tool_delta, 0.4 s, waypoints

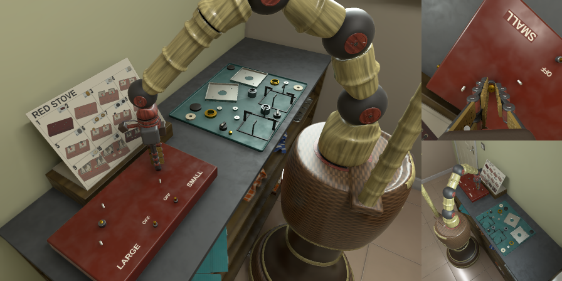R -197 709 674, 0 100 0, 16 0 -99, 13. Base. Camera 816, -1 67 74, 100 2 0

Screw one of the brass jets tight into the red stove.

R501500500500500500515 B500500500
